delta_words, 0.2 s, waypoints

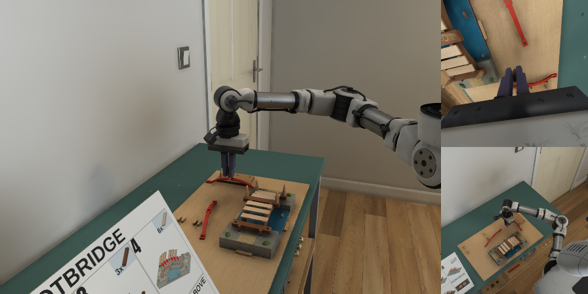R 14 424 921, 0 100 1, -92 0 39, 9. Base. Camera 529, -1 35 94, 100 3 0

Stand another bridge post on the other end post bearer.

R right 3 near 57 tipaway 0 close 2
